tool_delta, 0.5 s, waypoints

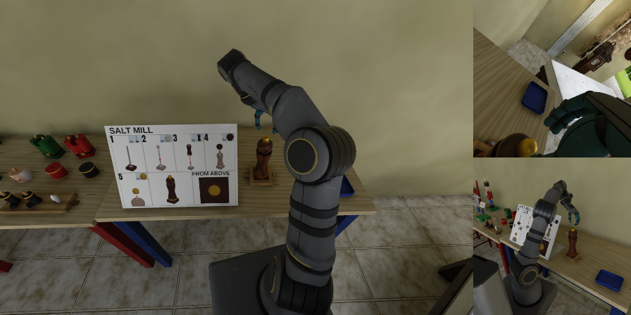R 96 391 482, 0 100 0, 97 0 -22, 36, tips 13 16 105, 20 65 105, 5 65 105. Base. Camera 1446, 0 74 67, 100 0 0

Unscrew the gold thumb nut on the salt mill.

R501501537500500518499t500499500i500499500m500498500
